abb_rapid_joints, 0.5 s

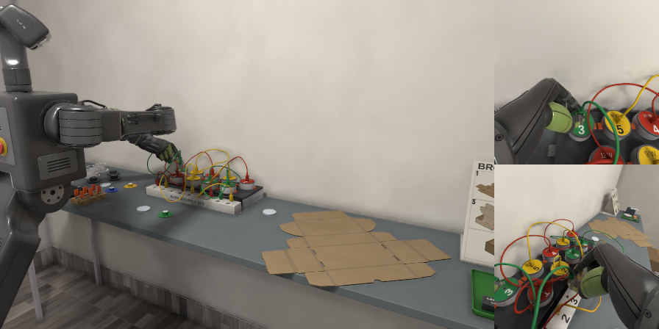R joints 86 -2 -101 76 43 -112 161, 569 -10 971, 53 -4 -85, 21 -96 17, 1, tips 15 36 124, 17 57 126, 7 45 63, -10 43 56, -22 42 51. L joints 76 21 -91 53 66 -24 75, 729 73 918, 20 -63 -75, -96 -27 -3, 0, tips 14 -36 124, 16 -57 126, 7 -45 63, -10 -43 56, -22 -42 51. Torso joints 431. Base. Camera -522 -1027 1339, 83 49 -26, 51 -86 0
T_ROB_R: MoveAbsJ [85.6,-2.5,-100.6,76.2,43.4,-112.0,160.7], vmax, fine, tool0;
T_ROB_R: g_MoveTo 0.5;
T_ROB_R: Set_thumb [15.2,35.5,124.2];
T_ROB_R: Set_index [16.5,56.7,126.0];
T_ROB_R: Set_middle [6.6,45.4,62.8];
T_ROB_R: Set_ring [-9.9,43.0,56.2];
T_ROB_R: Set_little [-22.0,41.9,51.1];
T_ROB_L: MoveAbsJ [75.8,21.3,-91.1,53.4,65.7,-23.9,75.1], vmax, fine, tool0;
T_ROB_L: g_MoveTo 0.0;
T_ROB_L: Set_thumb [14.3,-36.5,124.4];
T_ROB_L: Set_index [15.8,-57.5,125.7];
T_ROB_L: Set_middle [6.8,-45.2,62.7];
T_ROB_L: Set_ring [-10.2,-42.8,56.2];
T_ROB_L: Set_little [-21.9,-42.0,51.2];
Set_torso [431.2];
Set_base [0.0,0.0,0.0];

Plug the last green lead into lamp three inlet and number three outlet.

T_ROB_R: MoveAbsJ [65.4,-2.4,-89.5,67.8,18.9,-108.9,170.0], vmax, fine, tool0;
T_ROB_R: g_MoveTo 0.0;
T_ROB_R: Set_thumb [18.0,50.5,119.2];
T_ROB_R: Set_index [18.9,41.6,120.9];
T_ROB_R: Set_middle [6.6,45.4,62.7];
T_ROB_R: Set_ring [-10.8,43.0,55.3];
T_ROB_R: Set_little [-21.3,41.0,51.8];
T_ROB_L: MoveAbsJ [75.1,21.1,-91.0,52.8,66.1,-22.7,74.7], vmax, fine, tool0;
T_ROB_L: Set_thumb [16.3,-44.4,121.4];
T_ROB_L: Set_index [17.8,-49.5,122.7];
T_ROB_L: Set_middle [6.8,-45.2,63.6];
T_ROB_L: Set_ring [-10.6,-42.3,55.7];
T_ROB_L: Set_little [-21.5,-42.0,51.2];
